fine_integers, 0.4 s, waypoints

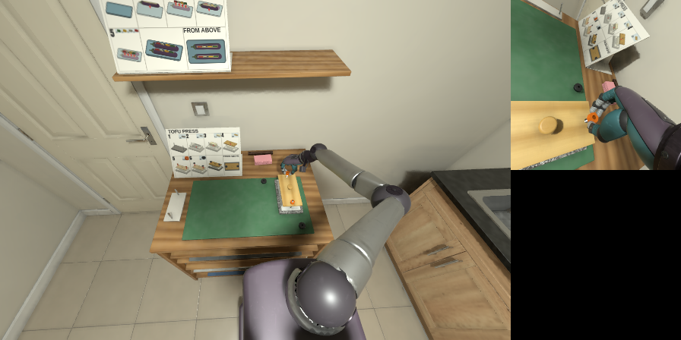R 651 -67 128, 0 0 -100, 56 83 0, 15, tips 16 33 123, 23 63 125, 7 63 124, -10 43 55, -22 42 51. Base. Camera 20 148 932, 63 -3 -77, -5 -100 0
65130,-6655,12833,9277,30002,-46,1483,1564,3313,12320,2345,6305,12470,651,6288,12430,-999,4345,5546,-2205,4158,5060,0,0,0

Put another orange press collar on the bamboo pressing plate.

65145,-6593,12276,9321,29988,-32,0,1657,4294,12084,2285,5701,12273,633,5825,12239,-1011,4370,5535,-2173,4156,5054,-29,13,0
